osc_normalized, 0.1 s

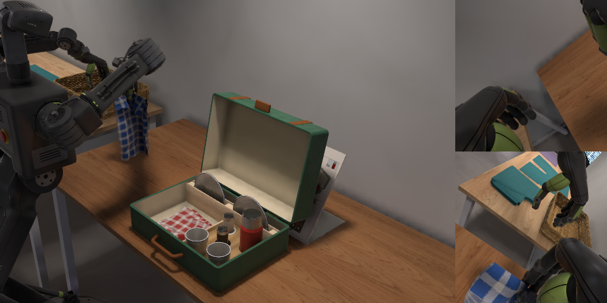R 460 143 270, -1 0 -100, 0 100 0, 0, tips 16 34 124, 22 49 125, 4 49 126, -13 47 122, -28 49 110. L 445 321 274, 0 1 -100, -100 -1 0, 50, tips 15 -14 124, 21 -79 125, 4 -80 125, -13 -80 121, -28 -82 109. Base. Camera -541 -1508 1021, 60 65 -46, 74 -67 1

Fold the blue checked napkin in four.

[-0.008, 0.021, 0.040, 0.000, 0.000, 0.000, 1.00, 0.000, 0.000, 0.000, 0.000, 0.000, 0.000, 0.000, 0.000, 0.000, 0.000, 0.000, 0.000, 0.000, 0.000, 0.000, 0.000, 0.000, 0.000, 0.000, 0.000, 0.000, -0.06, 0.000, 0.000, 0.000, 0.000, 0.000, 0.000, 0.000, 0.000, 0.000, 0.000, 0.000, 0.000, 0.000, 0.000, 0.000, 0.000, 0.000, 0.000]
